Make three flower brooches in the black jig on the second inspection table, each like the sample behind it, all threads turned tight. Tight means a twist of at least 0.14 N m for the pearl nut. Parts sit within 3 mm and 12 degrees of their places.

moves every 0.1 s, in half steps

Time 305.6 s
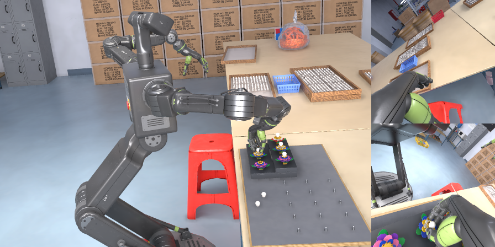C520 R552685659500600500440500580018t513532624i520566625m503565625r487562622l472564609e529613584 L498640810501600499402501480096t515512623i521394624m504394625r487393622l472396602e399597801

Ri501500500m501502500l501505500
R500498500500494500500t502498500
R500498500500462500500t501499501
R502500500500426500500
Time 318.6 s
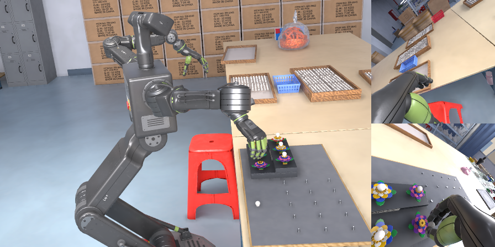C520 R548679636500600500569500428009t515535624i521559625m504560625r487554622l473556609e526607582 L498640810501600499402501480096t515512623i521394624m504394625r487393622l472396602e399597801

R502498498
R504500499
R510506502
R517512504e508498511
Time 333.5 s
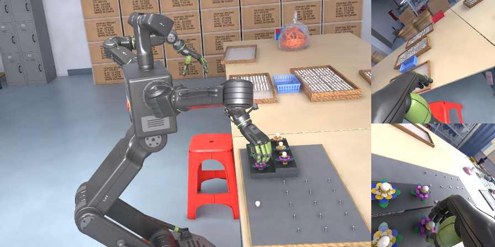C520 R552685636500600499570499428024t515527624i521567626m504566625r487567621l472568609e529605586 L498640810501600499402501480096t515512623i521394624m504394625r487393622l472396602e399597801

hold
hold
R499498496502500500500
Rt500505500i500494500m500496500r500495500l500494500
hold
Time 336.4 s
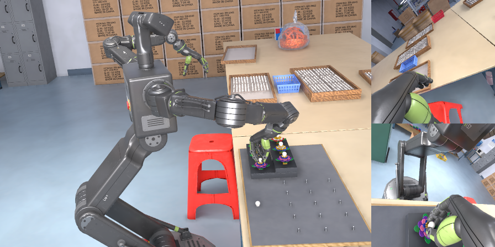C520 R551685635500600499428500569008t514535624i521558625m504559625r487552622l473555609e521615575 L498640810501600499402501480096t515512623i521394624m504394625r487393622l472396602e398597801

R498500498500600498500
R498500498500598498500
R498500500502598498500
R500500500502592498500
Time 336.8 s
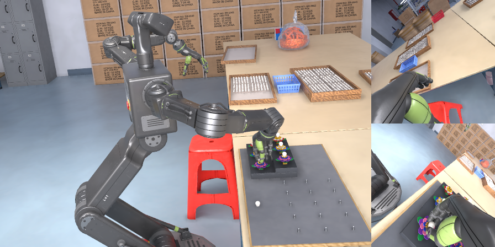C520 R551685635499600500494500600008t514535624i521558625m504559625r487552622l473555609e506617563 L498640810501600499402501480096t515512623i521394624m504394625r487393622l472396602e398597801

R500500500500584498500t502505499i500495499m500499500
R500500502500552498500t501502500i500498500
R500500500500520498500t500499500i500501500m500501500r500501500l500501500
R500502500t500497500i500503500m500503500r500503500l500503500
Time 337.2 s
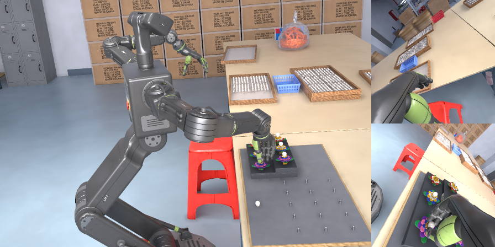C520 R551685635500600500527500596010t514534624i521559626m504560625r487553622l473555609e497618559 L498639810501600499402501480096t515512623i521394624m504394625r487393622l472396602e398597801

Rt500495500i500505500m500505500r500506500l500506500
Rt501494500i500508499m500507500r500513500l500509500
Rm500505500
Rr500508500l500507500
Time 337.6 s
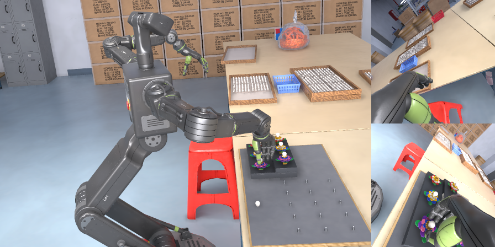C520 R551685636500600499526501596023t514528624i521567625m504566625r487565622l473564609e497618559 L498639810501600499402501480096t515512623i521394624m504394625r487393622l472396602e399597801

R500498500500494500500i500501500l500506500
R502500498500464500500l500504500
R502500498500430500500
R502498498500408502500
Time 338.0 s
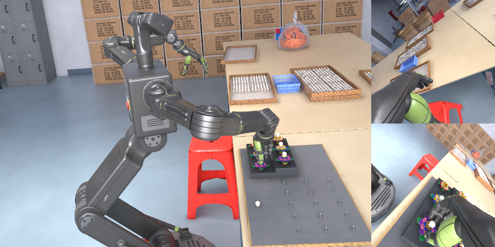C520 R551685635500600499491501600024t515527624i521567625m504567625r487567622l473569609e502617561 L498639810501600499402501480096t515512623i521394624m504394625r487393622l472396602e399597801

R502498500500396502500
R502500500500392500500
R502500500500390500500e581494567
R502498500500390502500
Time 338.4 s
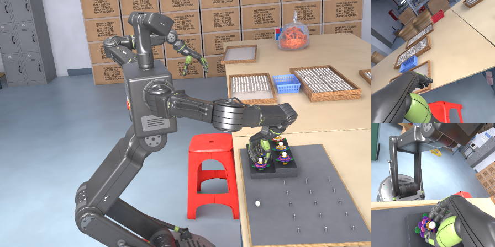C520 R551685635500600500421500561024t515527624i521567625m504567625r487567622l473569609e519617573 L498640810501600500402501480096t515512623i521394624m504394625r487393622l472396602e399597801

R502498500498390500500
R502500498498390500500e557482570
R502498498498390500500
R504498497498390500500
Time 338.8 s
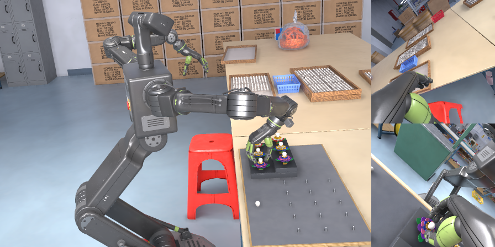C520 R552685635500600500402500483024t515527624i521567625m504567625r487567622l473569609e531614587 L498640810501600499402501480096t515512623i521394624m504394625r487393622l472396602e399597801

R502500500500390500500
R502498500500390500500e520482537
R502498500498390498500
R500498500498390498500e506496511
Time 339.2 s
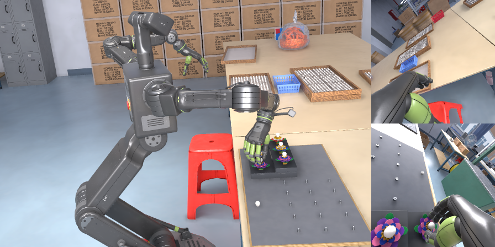C520 R552685636500600500447500415024t515527624i521567625m504567625r487567622l473569609e536611595 L498640810501600499402501480096t515512623i521394624m504394625r487393622l472396602e399597801

R500500500500390500500
R500500498500392500500
R500498500500392500500e487478482
R498498500500392502500
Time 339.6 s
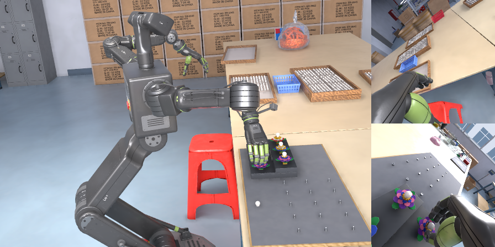C520 R552685636500600500528500404024t515527624i521567625m504567625r487567622l473569609e534609593 L498640810501600499402501480096t515512623i521394624m504394625r487393622l472396602e399597801

R498498500500392502500
R498500500500416500500
R498500498500458498500
hold
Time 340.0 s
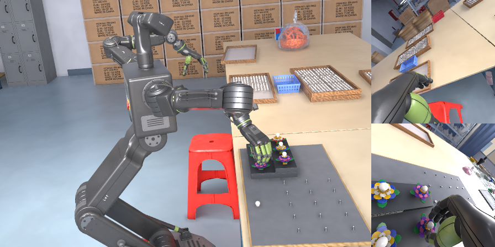C520 R551685636500600499570499429024t515527624i521567625m504567625r487567622l473569609e528607585 L498639810501600499402501480096t515512623i521394624m504394625r487393622l472396602e399597801

hold
R502498502
Rt500504500i500495500m500496500r500495500l500495500
Ri500491500
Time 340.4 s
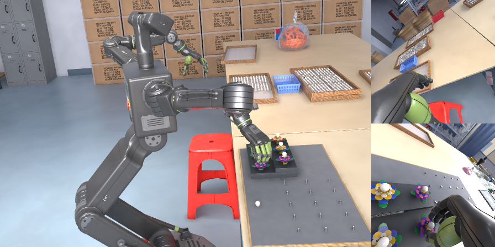C520 R552685636500600499570499428020t515529624i521564625m504565625r487564622l472566609e528607585 L498640810501600499402501480096t515512623i521394624m504394625r487393622l472396602e398597801

Ri500496500m500496500r500495500l500495500
Rt500503500i500496500m500496500r500495500l500495500
Ri500498500m500496500
Rt500503500m500496500
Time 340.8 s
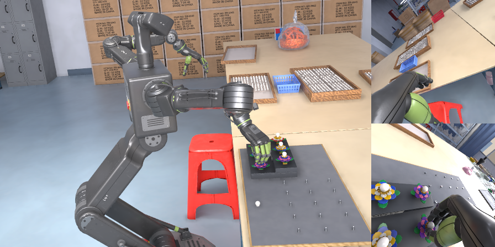C520 R552685636500600499569499428011t515533624i521559625m504559625r487559622l472560609e528607585 L498640810501600499402501480096t515512623i521394624m504394625r487393622l472396602e398597801

Rt500503500
Rt500502500m499500500r500497500l500498500
Rt501503499i499498499m500500499r500496500l500496500
hold
R502500500502506502500t500503499i500497499m500499500r500497500l500496500
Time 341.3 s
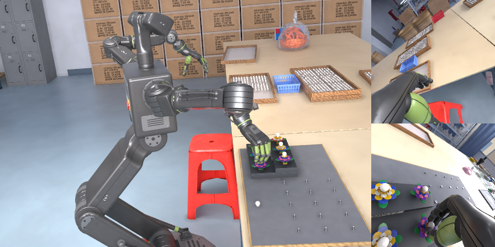C520 R552685636500600499569499428010t515534624i521559625m504559624r487555622l472557609e529607585 L498640810501600499402501480096t515512623i521394624m504394625r487393622l472396602e398597801

R502500498502542500500
R502500498500580500500e531506544
R502500498498596500500
R502500498498600500500t502504499e524500541
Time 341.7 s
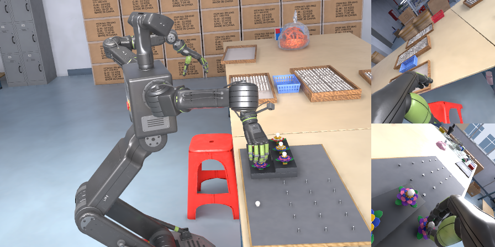C520 R552685636500600500517500401009t514534624i521558625m504558625r487553622l472554609e533609592 L498640810501600499402501480096t515512623i521394624m504394625r487393622l472396602e398597801

R500500498500600500500t502505499i499497500e517492532
R499498496500598500500t502506499m501498500
R499498496500600500500i499496499
R499500496500598500500i500495499m500497499r500499500
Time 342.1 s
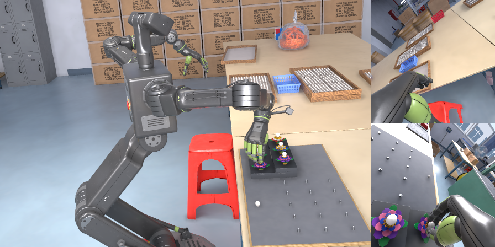C520 R552685636500600499444499417008t514535624i521558626m504558626r487553622l472554609e536610596 L498640810501600499402501480096t515512623i521394624m504394625r487393622l472396602e399597801

R499500496500598500500e494512485
R499500496502598498500i500496499m500498499
R497500496500600498500t502504499
R497500496500600500500t502503499i499498499m500499499
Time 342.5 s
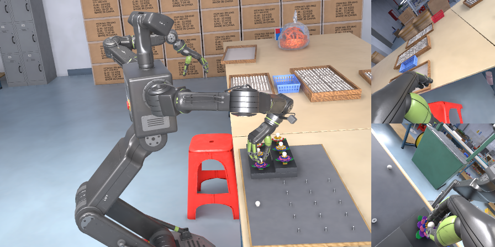C520 R552685636500600499402500478008t514534624i521557626m504558625r487552622l472554609e533613591 L498640810501600499402501480096t515512623i521394624m504394625r487393622l472396602e399597801

R499500496502600500500
R498500498502598498500t502503499
R498500498500598498500t502505499i500496499
R498500498500600500500t502506499
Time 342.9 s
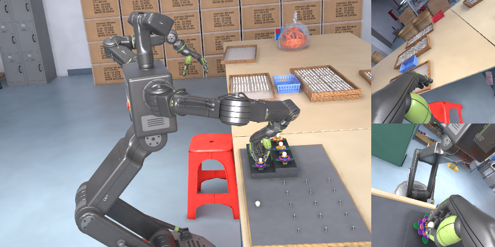C520 R552685636500600499414500551008t515534624i521558626m504558625r487552622l472554609e525615579 L498640810501600499402501480096t515512623i521394624m504394625r487393622l472396602e398597801

R498500498500598500500
R498500498500600498500
R498500500502600498500
R498500500502598498500t502504499
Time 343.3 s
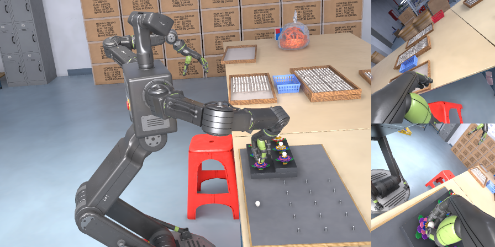C520 R551685636500600500473500596008t515535624i521558626m504558625r487552622l472554609e510617566 L498639810501600499402501480096t515512623i521394624m504394625r487393622l472396602e398597801

R500500500500594498500t502503499i500497499
R500500500500588500500t501502499m500499500
R500500502502560500500t501501500i500499500
Rt499500500i500501500m500501500
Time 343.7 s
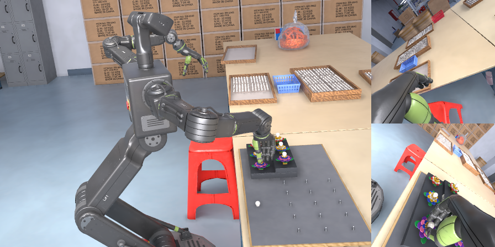C520 R551684636500600500526500597009t515534624i522558626m503558625r487552622l472554609e498618559 L498639810501600499402501480096t515512623i521394624m504394625r487393622l472396602e398597801

R500502500500504500500t500498500i500503500m500503500r500503500l500503500
Rt500496500i500505500m500505500r500505500l500505500
Rt501492500i500510500m500507500r500511500l499512500
Rt501495500i499507500l500511500
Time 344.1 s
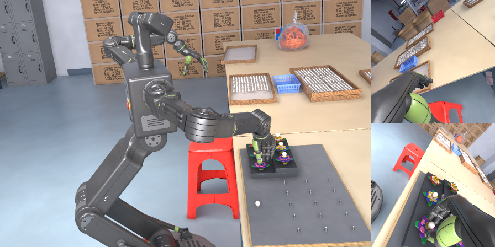C520 R551685636500600500526500596022t515528624i522565626m503564625r487560622l472563610e498618559 L498639810501600499402501480096t515512623i521394624m504394625r487393622l472396602e399597801

Ri499503500r500509500l500509500
Rl501504500
R502500498498474500500
R502500498500438500500
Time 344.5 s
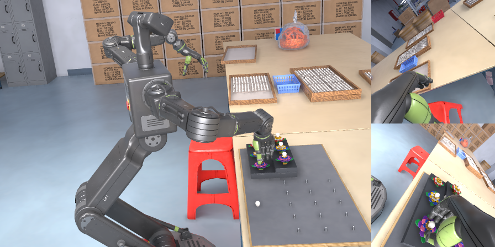C520 R551685636500600499512501599024t515527624i521566626m503566625r487567622l473569610e499618560 L498639810501600499402501480096t515512623i521394624m504394625r487393622l472396602e399597801

R502500498500414500500
R502498500500400502500
R502498500500392502500
R502498500500390500500e580494565
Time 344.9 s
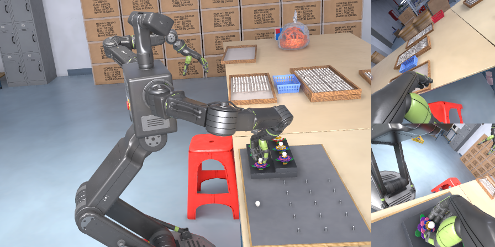C520 R551685636500600500440500580024t515527624i521566626m503566625r487567622l473569610e513618568 L498639810501600500402501480096t515512623i521394624m504394625r487393622l472396602e398597801

R502500498500390500500
R502498498498390500500
R502498500498390500500e561488572
R502500500498390500500
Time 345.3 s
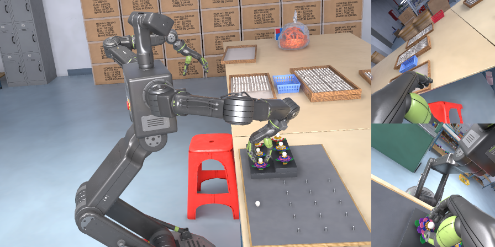C520 R552685636500600501400500510024t515527624i521566626m503566625r487567622l473569610e528616583 L498639810501600499402501480096t515512623i521394624m504394625r487393622l472396602e399597801

R502500500498390500500e542482563
R502500498498390500500
R502498498500388500500
R502498500500390500500e515478530
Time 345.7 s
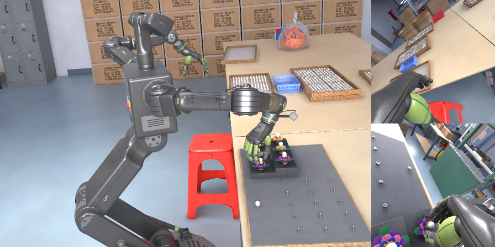C520 R552685636500600501426500432024t515527624i521566626m503566625r487567622l473569610e535613593 L498640810501600499402501480096t515512623i521394624m504394625r487393622l472396602e399597801

R502498500500392498500
R500498500500392498500
R498500500498390500500e498482498
R500498500500390500500
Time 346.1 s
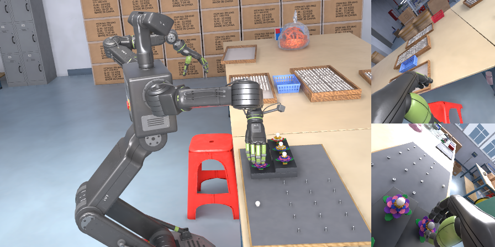C520 R552685636500600500501500400024t515527624i521566626m503566625r487567622l473569610e535609596 L498640810501600499402501480096t515512623i521394624m504394625r487393622l472396602e399597801

R500498500500392502500
R498500500500392500500e471482458
R498500500500404500500
R498498498500446500500
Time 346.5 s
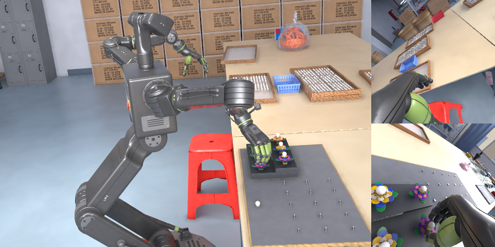C520 R552685636500600500568500426024t515527624i521566626m503566625r487567622l473569610e530605587 L498640810501600499402501480096t515512623i521394624m504394625r487393622l472396602e399597801

R500498498500484500500
hold
hold
Rt500505500i500493499m501496500r500495500l500495500
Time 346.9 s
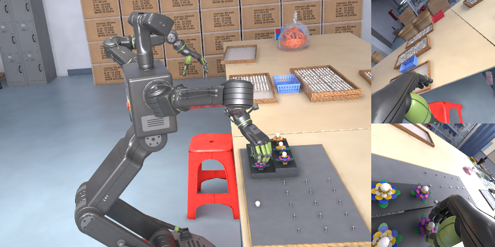C520 R552685636500600499569500428024t515527624i521566626m504566625r487567622l473569610e529605586 L498640810501600499402501480096t515512623i521394624m504394625r487393622l472396602e399597801

hold
Rt500505500i500494500m500496500r500495500l500494500
Rt500504500i500497500m500496500r500495500l500495500
Rt500504500m500496500
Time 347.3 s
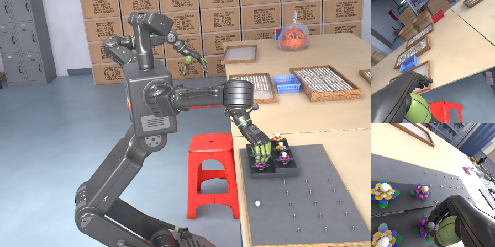C520 R552685636500600500569500428012t516533624i521559625m504560625r487560622l472561610e529605586 L498640810501600499402501480096t515512623i521394624m504394625r487393622l472396602e399597801

Rt500502500m500499500
Rt500504499i500497499r500496500l500496500
Rt500503499
R500500498500512500500t500504499i500496499m500499500r500496500l500496500
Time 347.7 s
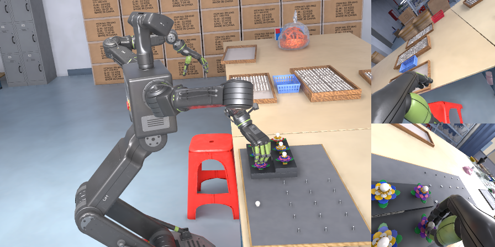C520 R552685636500600500568500427010t515534624i521559625m504560625r487555622l472557610e529605586 L498640810501600499402501480096t515512623i521394624m504394625r487393622l472396602e399597801

R502500498500550500500
R502498498500584500500e531508548
R502500498500598500500r500499500
R502500498500600500500t502504499
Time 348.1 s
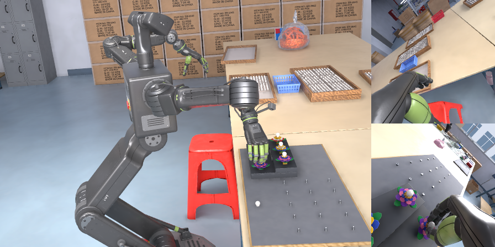C520 R552685636500600500513500401009t514534624i521558625m504559625r487553622l472556610e534607593 L498640810501600499402501480096t515512623i521394624m504394625r487393622l472396602e398597801

R501500496500600500500t502505498i500496499m500498499r500499500l500499500
R499500496500600500500t502506498e508514513
R499500496500600500500t502506498i500495499
R499498496500600498500t502507499
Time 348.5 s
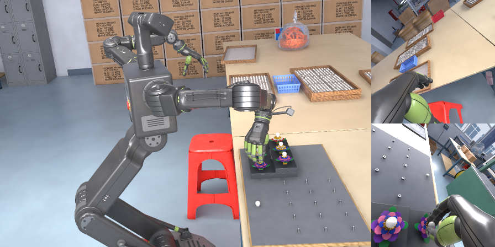C520 R552685636500600500441500419008t514535624i522557626m504559625r487553622l472555610e536611596 L498640810501600499402501480096t515512623i521394624m504394625r487393622l472396602e399597801

R499498496500598498500
R497500496500598500500t503506499
R497500496502598500500e481510464
R497500496502600500500t503504499i499496499m500499500
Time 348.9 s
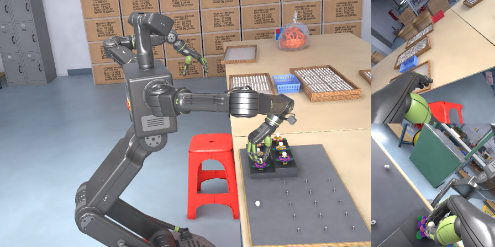C520 R552685636500600500402500482008t515535624i522557626m504559625r487553622l472555610e533614591 L498640810501600499402501480096t515512623i521394624m504394625r487393622l472396602e399597801

R497500496500600500500t502503499i499497499
R498500498500598500500t501502499
R498500498500598498500t501502499i500498499m500501500e453498442
R498500498500598498500
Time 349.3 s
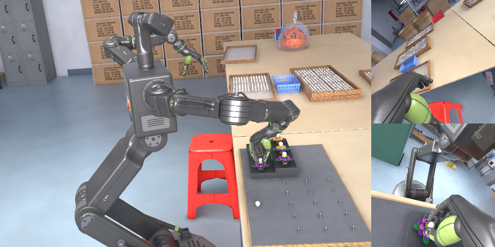C520 R551685636500600499416500554009t515534624i521557626m504559625r487553622l472555610e525615579 L498640810501600499402501480096t515512623i521394624m504394625r487393622l472396602e399597801

R498500498502598498500t502504499i500497499m501500500
R498500500502600500500t502507499i499496499m500498500
R500500500500600500500t501506498m500497499
R500500500500598500500t500506498
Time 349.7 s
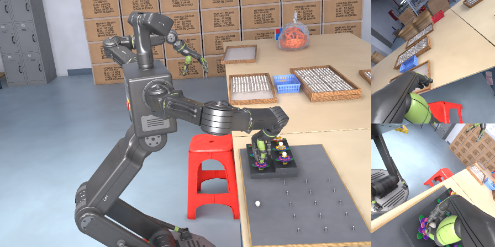C520 R551685636500600499477501597006t516536624i521555625m504560625r487553622l472555610e510616566 L498639810501600499402501480096t515512623i521394624m504394625r487393622l472396602e399597801

R500500500500592498500t500505499r500499500l500499500
R500500502502584498500t500503499
R500500502502554500500t500501500i500499500m500499500
Rt500499500i500501500m500501500r500502500l500502500
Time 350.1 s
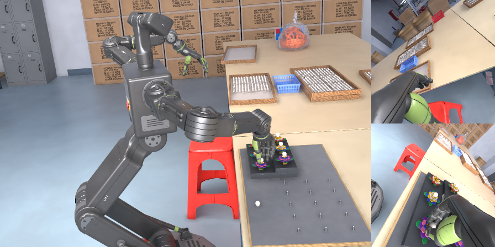C520 R551685636500600500526500597007t516535624i521555625m504560626r487552622l472554610e498617559 L498639810501600499402501480096t515512623i521394624m504394625r487393622l472396602e399597801

Rt501497500i500503500m500503500r500504500l500504500
R502502500500500500500t501495500i500506500m500505500r500506500l500506500
Rt500493500i500511500m500507500r500512500l500510500
Ri500509500m500504500r500511500
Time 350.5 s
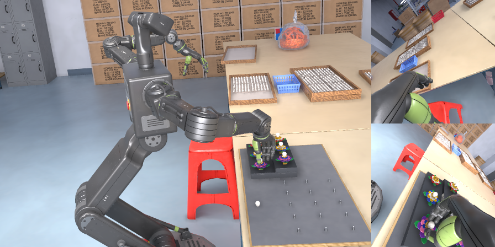C520 R551685636500600500526500596020t516530624i521564625m504566626r487561622l472563610e498617559 L498639810501600499402501480096t515512623i521394624m504394625r487393622l472396602e399597801

Rt499497500i500505500r500508500l501507500
R500498500500496500500l500505500
R500500498498468500500t499499500
R500500498498432500500
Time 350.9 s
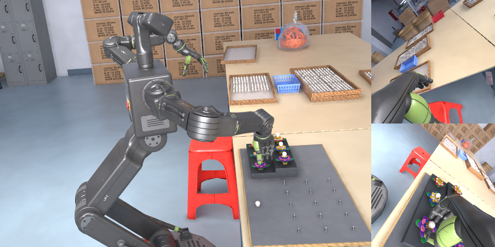C520 R551685636500600499509501600024t515528624i521566625m504567626r487567622l472569610e499617560 L498639810501600499402501480096t515512623i521394624m504394625r487393622l472396602e399597801

R502498500500410502500
R504498499502400502500
R504500499500392500500e579492557
R502500500500390500500
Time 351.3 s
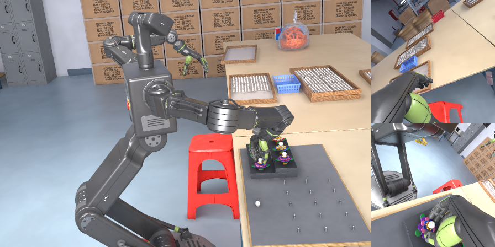C520 R551685636501600500437500578024t515527624i521566625m504567626r487567622l472569610e515616569 L498639810501600500402501480096t515512623i521394624m504394625r487393622l472396602e399597801

R502498500500390502500
R502498498498390500500
R502498498498390500500e559490572
R502500498498390500500
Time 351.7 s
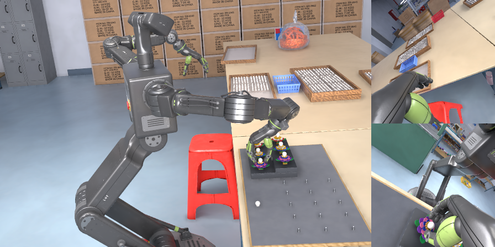C520 R551685636500600501400500506024t515527624i521566625m504567626r487567622l472569610e529615584 L498640810501600499402501480096t515512623i521394624m504394625r487393622l472396602e399597801

R504500499498390498500
R502498500498390500500
R502498498498390500500e519486536
R502498498500388498500e515474532
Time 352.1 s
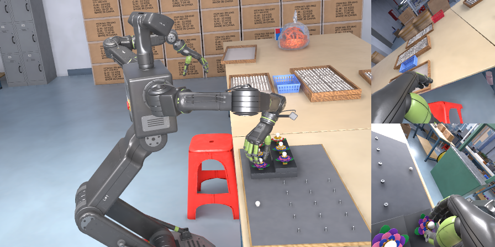C520 R552685636500600500429500430024t515527624i521566625m504567626r487567622l472569610e535613594 L498640810501600499402501480096t515512623i521394624m504394625r487393622l472396602e399597801

R500498500500388500500
R500500500500392500500e501476510
R500500500500390500500
R500498500500390500500
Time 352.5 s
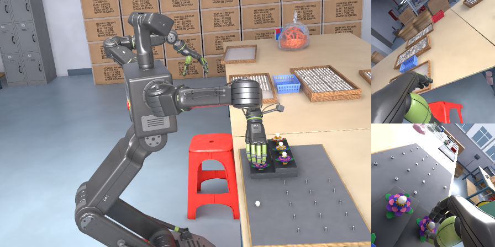C520 R552685636500600500505500400024t515527624i521566625m504567626r487567622l472569610e535608596 L498640810501600499402501480096t515512623i521394624m504394625r487393622l472396602e399597801

R498498500500392500500
R498500500500392500500e471484456
R498498500500414500500
R498498500500456500500
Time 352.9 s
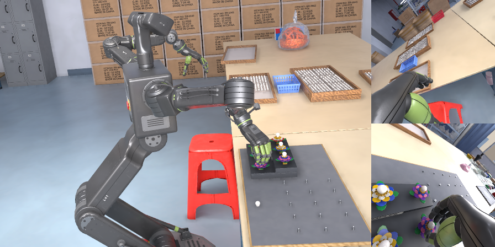C520 R551685636500600499568500427024t515527624i521566625m504567626r487567622l472569610e530605587 L498640810501600499402501480096t515512623i521394624m504394625r487393622l472396602e399597801

R500500498500488500500
hold
hold
Rt500504500i500496500m500494499r500495500l500494500
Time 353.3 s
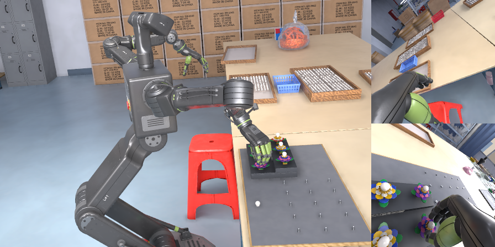C520 R552685636500600499569499428024t515527624i521566625m504567626r487567622l472569610e529605586 L498640810501600499402501480096t515512623i521394624m504394625r487393622l472396602e399597801

hold
Rt500504500i500496500m500495500r500494500l501494500
Rt500503500i500496500m500496500r500495500l501496500
Rt500503500i500496500m500496500
